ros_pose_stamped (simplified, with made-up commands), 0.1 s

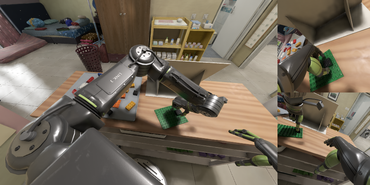R 392 -242 72, 15 39 -91, 91 31 28, 96, tips 15 -12 123, 21 106 124, 4 106 125, -13 107 122, -28 104 102. L 465 6 43, 0 0 -100, -66 -75 0, 28, tips 14 -17 124, 15 -76 126, 6 -44 68, -10 -41 59, -22 -40 54. Base. Head 33 47. Camera 88 41 510, 57 38 -73, 55 -84 0
right_pose: {position: {x: 0.3919, y: -0.2423, z: 0.0717}, orientation: {x: -0.549, y: -0.808, z: -0.208, w: 0.047}}
right_gripper: {position: 0.0960}
right_thumb: {thumb_x: 0.0150, thumb_y: -0.0120, thumb_z: 0.1231}
right_index: {index_x: 0.0211, index_y: 0.1057, index_z: 0.1242}
right_middle: {middle_x: 0.0040, middle_y: 0.1063, middle_z: 0.1253}
right_ring: {ring_x: -0.0125, ring_y: 0.1067, ring_z: 0.1216}
right_little: {little_x: -0.0282, little_y: 0.1044, little_z: 0.1022}
left_pose: {position: {x: 0.4654, y: 0.0062, z: 0.0428}, orientation: {x: -0.937, y: 0.350, z: -0.002, w: 0.001}}
left_gripper: {position: 0.0280}
left_thumb: {thumb_x: 0.0144, thumb_y: -0.0170, thumb_z: 0.1243}
left_index: {index_x: 0.0146, index_y: -0.0762, index_z: 0.1256}
left_middle: {middle_x: 0.0065, middle_y: -0.0438, middle_z: 0.0676}
left_ring: {ring_x: -0.0100, ring_y: -0.0406, ring_z: 0.0588}
left_little: {little_x: -0.0217, little_y: -0.0400, little_z: 0.0535}
base: {forward: 0.0000, left: 0.0000, turn_left: 0.000}
head: {pan: 0.582, tilt: 0.819}

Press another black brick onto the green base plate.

right_pose: {position: {x: 0.3918, y: -0.2421, z: 0.0715}, orientation: {x: -0.549, y: -0.808, z: -0.207, w: 0.046}}
left_pose: {position: {x: 0.4499, y: 0.0347, z: 0.0573}, orientation: {x: -0.934, y: 0.356, z: -0.001, w: 0.001}}
left_gripper: {position: 0.0274}
left_thumb: {thumb_x: 0.0144, thumb_y: -0.0172, thumb_z: 0.1243}
left_index: {index_x: 0.0147, index_y: -0.0758, index_z: 0.1256}
left_middle: {middle_x: 0.0065, middle_y: -0.0437, middle_z: 0.0729}
left_ring: {ring_x: -0.0100, ring_y: -0.0411, ring_z: 0.0622}
left_little: {little_x: -0.0208, little_y: -0.0387, little_z: 0.0573}
base: {forward: -0.0001, left: 0.0000, turn_left: 0.000}
